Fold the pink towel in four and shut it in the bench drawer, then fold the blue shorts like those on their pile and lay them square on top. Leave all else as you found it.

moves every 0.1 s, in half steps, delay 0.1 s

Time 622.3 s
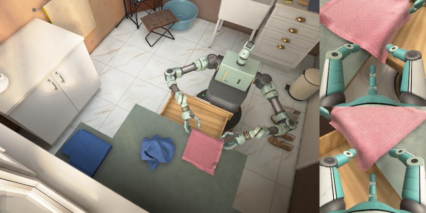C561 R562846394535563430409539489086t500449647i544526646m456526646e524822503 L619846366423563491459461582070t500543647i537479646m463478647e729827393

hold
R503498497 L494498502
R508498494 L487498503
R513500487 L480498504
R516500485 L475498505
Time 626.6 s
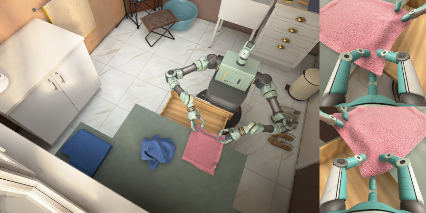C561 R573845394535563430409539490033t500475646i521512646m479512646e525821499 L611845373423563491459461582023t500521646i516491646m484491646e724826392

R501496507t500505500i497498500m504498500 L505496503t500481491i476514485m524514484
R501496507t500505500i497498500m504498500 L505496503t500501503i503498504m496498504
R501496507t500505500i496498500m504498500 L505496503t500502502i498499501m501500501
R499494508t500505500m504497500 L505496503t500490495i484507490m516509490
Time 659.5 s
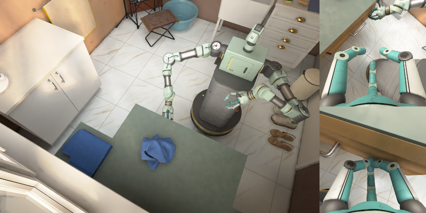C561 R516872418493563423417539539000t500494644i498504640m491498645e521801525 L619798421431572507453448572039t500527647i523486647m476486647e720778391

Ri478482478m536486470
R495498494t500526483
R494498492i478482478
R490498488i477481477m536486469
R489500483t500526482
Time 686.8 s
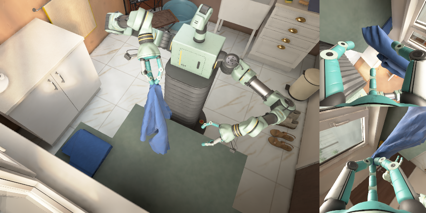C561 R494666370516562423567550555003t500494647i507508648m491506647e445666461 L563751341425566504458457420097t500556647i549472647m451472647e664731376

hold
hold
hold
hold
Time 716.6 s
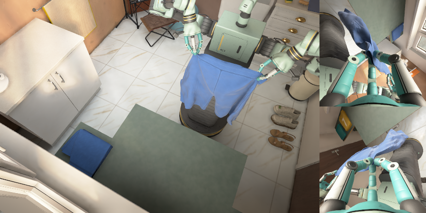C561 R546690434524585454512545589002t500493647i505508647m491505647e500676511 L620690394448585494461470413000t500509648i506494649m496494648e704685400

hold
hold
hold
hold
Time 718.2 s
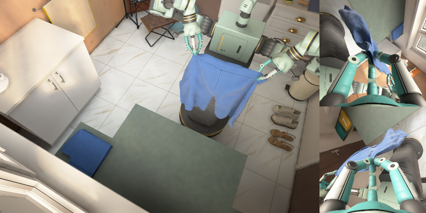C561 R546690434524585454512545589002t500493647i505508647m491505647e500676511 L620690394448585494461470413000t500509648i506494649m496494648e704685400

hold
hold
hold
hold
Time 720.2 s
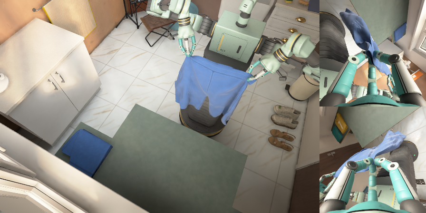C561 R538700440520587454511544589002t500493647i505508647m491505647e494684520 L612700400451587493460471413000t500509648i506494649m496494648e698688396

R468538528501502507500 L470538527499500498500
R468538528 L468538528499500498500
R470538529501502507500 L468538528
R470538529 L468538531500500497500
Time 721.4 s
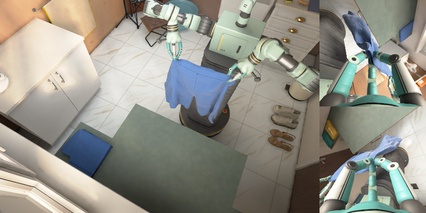C561 R522719452511589456508544590002t500493647i505508647m490505647e489697536 L596719412455589492459471413000t500509648i506494649m496494648e683693391

R473532524502500506500 L474534526
R475530523 L475532523500500497500
R479528522502502506500 L478530520
R481528521 L479526519
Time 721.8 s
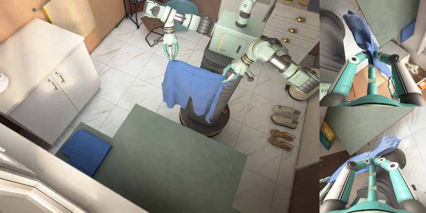C561 R517726457509590456507543590002t500493647i505508647m490505647e489703542 L591726417456589491459472413000t500509648i506494649m496494648e675695390

R482524519499502506500 L482524519499500498500
R484522518 L484522518
R487518516 L487518516
R489514512500500503500 L490514513
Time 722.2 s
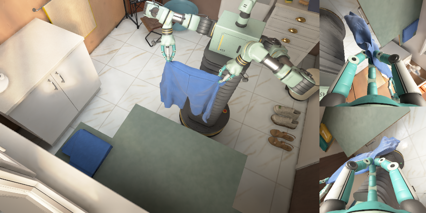C561 R514730459506590456507543590002t500493647i505508647m490505647e489705545 L588730419457590491459472413000t500509648i506494649m496494648e671695390

R493508508 L495508509500500500500
L499504506
R503498503501500502500
hold
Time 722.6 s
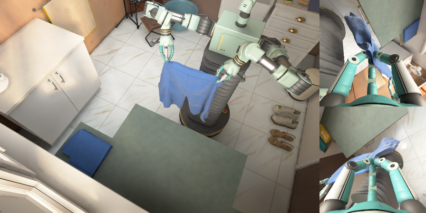C561 R512732461506590456507543590002t500493647i505508647m490505647e489707547 L586732421457590491459472413000t500509648i506494649m496494648e668696389

hold
hold
hold
R503498500
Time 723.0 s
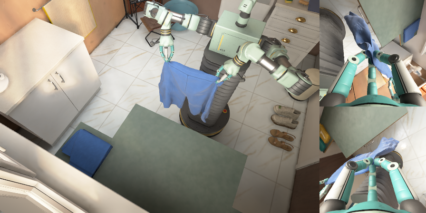C561 R512732461505590457507543590002t500493647i505508647m490505647e489707547 L586732421457590491459472413000t500509648i506494649m496494648e668696389

R503502500 L504502502
R504510502e502510499 L504510502e500514500
R504522502e502522499 L506522501e500528500
R504534502e502536499 L506536501e500542500
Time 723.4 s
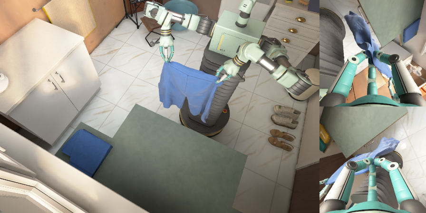C561 R512733461505590457507543590002t500493647i505508647m490505647e489708547 L585733421457590491459472413000t500509648i506494649m496494648e668698389

R504546502e500548497 L504546499e500552500
R503554500e500556497 L503556500e499558498
R504564502e499562498 L503564500e500564497
R504560502e499560498 L504560502e499562498
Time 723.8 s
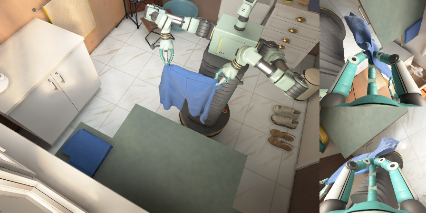C561 R512742461505590457507543590002t500493647i505508647m490505647e489717547 L586742421457590491459472413000t500509648i506494649m496494648e668707389

R504558502e499558498 L504558502e499562498
R503550500e500554497 L504550502e500558500
R501554502e500558497 L504554502e500560500
R501554502e499560496 L504554502e500560500
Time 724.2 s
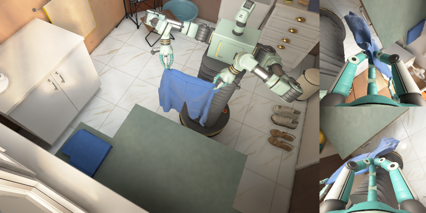C561 R512752461505590457507543590002t500493647i505508647m490505647e489726548 L586752421457590491459472413000t500509648i506494649m496494648e668716389

R504556502e500560497 L504556502e500562500
R504556502e500560497 L504556502e500562500
R504556502e500560497 L504558502e500562500
R504558502e499560496 L504558502e500562500
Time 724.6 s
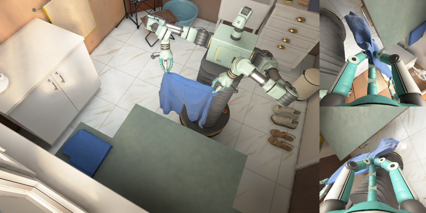C561 R512760461505590457507543590002t500493647i505508647m490505647e489733548 L586760421457590491459472413000t500509648i506494649m496494648e668723389

R503554500e499558496 L503554500e500560500
R503554500e499558496 L503554500e500560500
R503556500e500560497 L503556500e499562498
R504556502e499560498 L504558502e499562498
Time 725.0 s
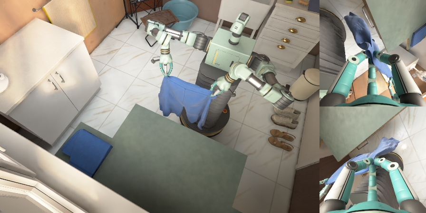C561 R512771461505590457507543590002t500493647i505508647m490505647e489745548 L586771421457590491459472413000t500509648i506494649m496494648e668735389

R503552503e499556498 L504552502e499558498
R503546503e500550497 L504546502e500554500
R501550502e500554497 L504550502e500556500
R503552500e500556497 L504554502e500558500
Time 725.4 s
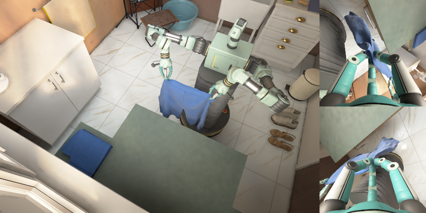C561 R512779461505590457507543590002t500493647i505508647m490505647e489752548 L586779421457590491459472413000t500509648i506494649m496494648e668742389

R503556500e499560496 L503558500e500562500
R503556500e499558496 L503556500e500562500
R504554502e500560497 L503554500e500560500
R504550502e499556496 L504550502e500558500
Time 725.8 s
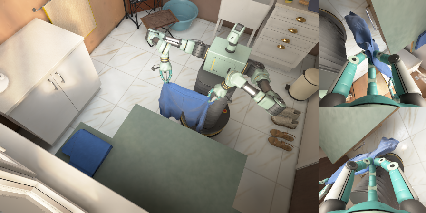C561 R512789461505590457507543590002t500493647i505508647m490505647e489764548 L586789421457590491459472413000t500509648i506494649m496494648e668754389

R504542502e501552494 L504542502e501552502
R503530500e499540496 L504530502e500540500
R501518502 L503518500
hold
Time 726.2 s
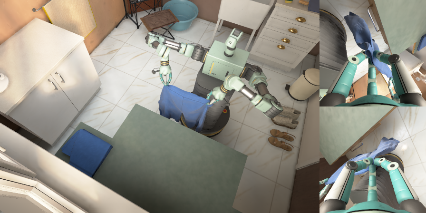C561 R512796461505590457507543590002t500493647i505508647m490505647e489771547 L586796421457590491459472413000t500509648i506494649m496494648e668761389

L503502500
R504500502
hold
hold
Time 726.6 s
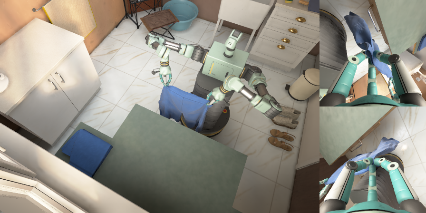C561 R512797461505590457507543590002t500493647i505508647m490505647e489771547 L586797421457590491459472413000t500509648i506494649m496494648e668761389

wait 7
R503498500
R499504496 L502504496
R498510491498500501500 L500510490
R494516487 L496518485
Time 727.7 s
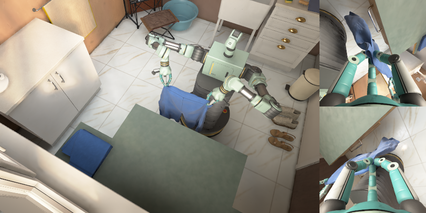C561 R512797461505590457507543590002t500493647i505508647m490505647e489771547 L586797421457590491459472413000t500509648i506494649m496494648e668761389

R493520482 L493522482498500501500
R491522479498502504500 L492524481
R490524478 L490524478
R488526476 L490526475498500501500
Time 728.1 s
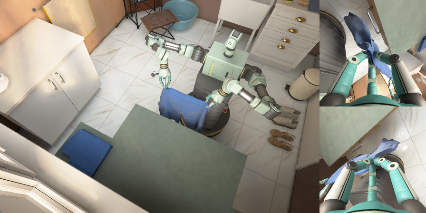C561 R511801458505590456507543590002t500493647i505508647m490505647e488772546 L584801418457590491459471414000t500509648i506494649m496494648e668764388

R488526476498500504500 L489526473
R487528472 L489528470497498503500
R486528470 L489528470
R485530468497502503500 L488530469
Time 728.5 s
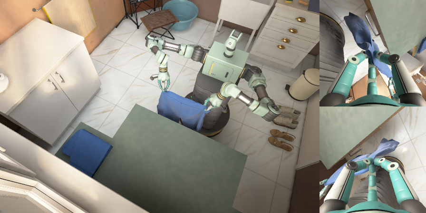C561 R508806453503590456506544590002t500493647i505508647m490505647e487773543 L582806413457590490459470414000t500509648i506494649m496494648e668768387

R484528467 L487528467497500503500
R484530467497502505500 L485528466
R484528467 L484530464497500503500
R484528464 L483528463
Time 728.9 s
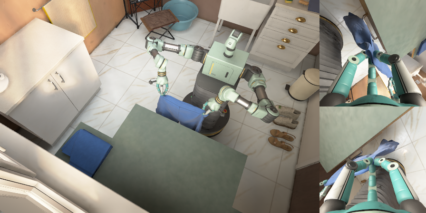C561 R505811447501589454506545589002t500493647i504508647m490505647e487775540 L579811408456589489459469414000t500509648i506494649m496494648e668772387

R483526463498500504500 L483528463
R482524461497500505500 L482526461497500503500
R480522459 L482524461
R480520459495502504500 L480522459
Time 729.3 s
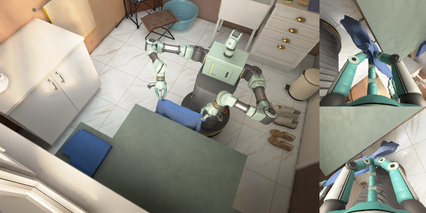C561 R502816441499589454505546588002t500493647i504508647m490505647e486776535 L575816401455589488460468414000t500509648i506494649m496494648e667776386

R480520459497502503500 L480520459497498503500
R479518458497502505500 L481518457495498504500
R479516458495502507500 L481516457495498504500
R479514455493502508500e500502464 L481514457494500505500
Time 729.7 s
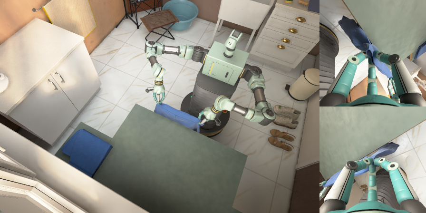C561 R498819435498588452505548588002t500493647i504508647m490505647e486776532 L572820395455588486461467414000t500509648i506494649m496494648e666779386

R479514458493502508500e501498463 L481514457494500505500
R479514458495502509500 L479512458492498506500
R479512458495502509500 L478512456492498506500
R479512455495502509500 L479512458494498505500
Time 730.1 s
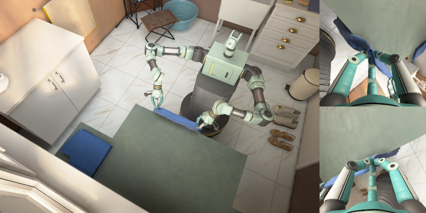C561 R494823427493586450504551586002t500493647i504508647m490505647e486776525 L568823387452586483462462416000t500509648i506494649m496495647e665782386

R479512455495502507500 L479512455494498505500
R478510456493502508500 L481510457494498505500
R479508458493502508500 L481510457494498505500
R480506459493502508500 L480508459494500505500
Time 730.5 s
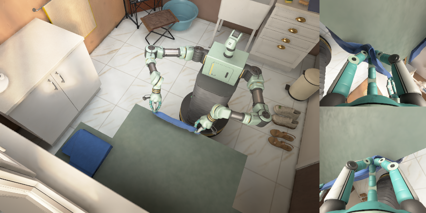C561 R491825420490585448503553585002t500493647i504508647m490505647e486777521 L564825381451585480463459416000t500509648i506494649m496494647e663784386

R482504461495502507500 L480506459494500505500
R482504461495502507500 L482504461494498505500
R482504461495502507500 L482504461494498505500
R483502463495502507500 L483502463494498505500
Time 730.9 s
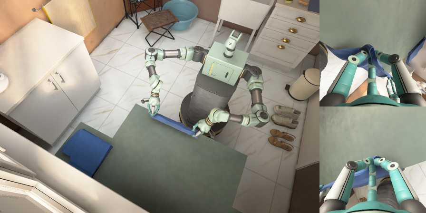C561 R487827413486583445502555583002t500493647i504508647m490505647e487778515 L560827373449583477465456418000t500509648i506494649m496494647e660786386

R482500465495502507500 L484502464494500505500
R485500468495500507500 L487500467
R486500470497500505500 L488500469495500504500
R487498472497500505500 L487498472495498504500
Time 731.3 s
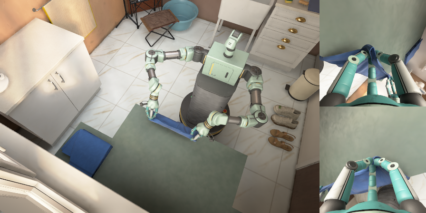C561 R484827408483581444501557582002t500493647i504508647m490505647e487779511 L558827368447581475466453419000t500509648i506494649m496494647e659788386

R490498475497502505500 L490498475
R492498483 L493498482
hold
hold
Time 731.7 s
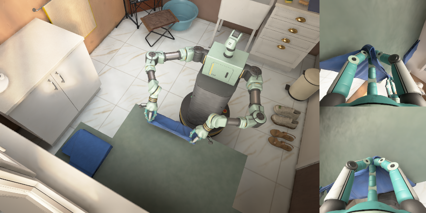C561 R482828403481580443500559581002t500493647i504508647m490505647e488780508 L555828364446580473467451419000t500509648i506494649m496494647e657788387

hold
L503496500498500501500
hold
hold
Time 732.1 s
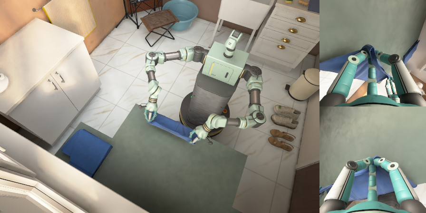C561 R481827403481579442500559581002t500493647i504508647m490505647e488780508 L555828363446580473467451419000t500509648i506494649m496494647e657788386

hold
hold
hold
hold
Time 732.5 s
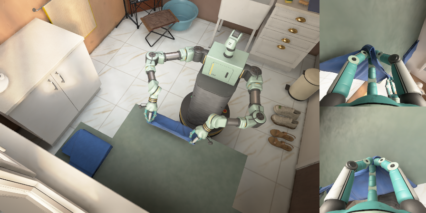C561 R481828403481579442500559581002t500493647i505508647m490505647e488780508 L555828363446580473467451420000t500509648i506494649m496494647e657789386

hold
hold
hold
hold
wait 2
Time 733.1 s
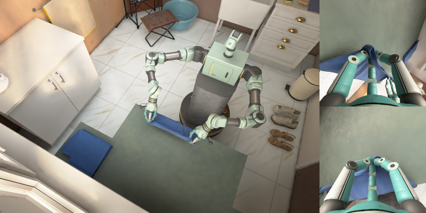C561 R481828403481579442500559581002t500493647i505508647m490505647e488780508 L555828363446580473467451420000t500509648i506494649m496494647e657789386

hold
hold
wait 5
B502500500
B508500500
